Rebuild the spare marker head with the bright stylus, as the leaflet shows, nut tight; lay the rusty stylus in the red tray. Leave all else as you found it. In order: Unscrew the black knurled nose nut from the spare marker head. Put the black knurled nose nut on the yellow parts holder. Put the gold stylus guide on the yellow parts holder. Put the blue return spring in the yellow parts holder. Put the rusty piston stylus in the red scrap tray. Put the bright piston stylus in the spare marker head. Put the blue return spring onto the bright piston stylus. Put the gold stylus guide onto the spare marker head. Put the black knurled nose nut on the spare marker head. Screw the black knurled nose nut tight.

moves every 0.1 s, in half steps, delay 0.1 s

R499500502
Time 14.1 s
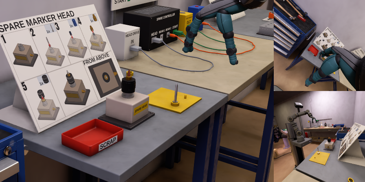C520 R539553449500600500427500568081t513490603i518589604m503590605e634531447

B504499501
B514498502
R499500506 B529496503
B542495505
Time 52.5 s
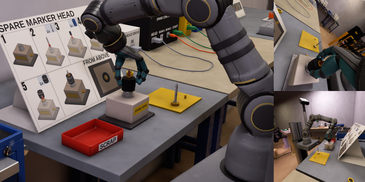C520 R503604549500600501594500533043t513511604i520567605m505567605e540539491

hold
R500498500499512502500
hold
hold
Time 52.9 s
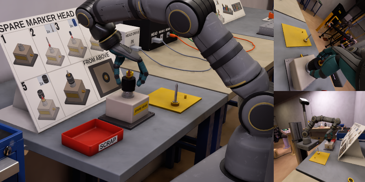C520 R503604548500600500600500497043t513511604i520567605m505567605e535544495

R502500501500498500500t500503500i500497500m500498500
R502500501500494500500t500506500i500495500m500496500
R502500501500490500500
R501498503500484500500t500505500i500495500m500496500
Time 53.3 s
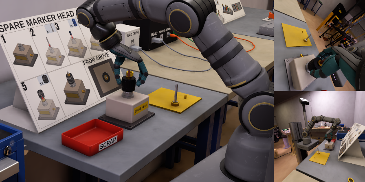C520 R503604548500600500600500498039t513513604i520565605m505565605e535544495

R502498501500468500500t500499500i500495500m500496500
R502498501500446500500i500495500m500496501
R502498501500416500500i500501500m500496501
R499500502500394500500t499507499i500498499m500500499
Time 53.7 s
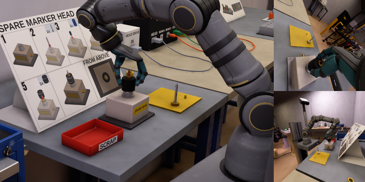C520 R503604549500600500599500516034t514513604i520560606m505561605e537542493

R499500502500380500500t500515498i499496499m500498498
R499498502500376500500t501519496i499491498m500495497
R499498502500374500500t501515497i499492498
R501498503502374501500t500516497i499491498m500493498
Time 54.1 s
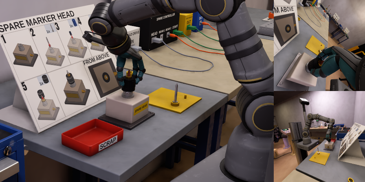C520 R503604549500600500567500574032t513516604i520561605m505561605e551533488

R499498502502374501500
R499498502500376500500
R499498502500378500500m500494499
R499498502499380502500
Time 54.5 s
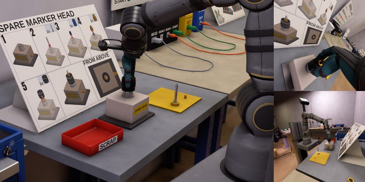C520 R503604549501600500496500600032t513516604i520560605m505560605e570527487

R499498502499388502500e562502514
R499498502501396503500
R501496503502400501500
R501494503502396501500e553520577
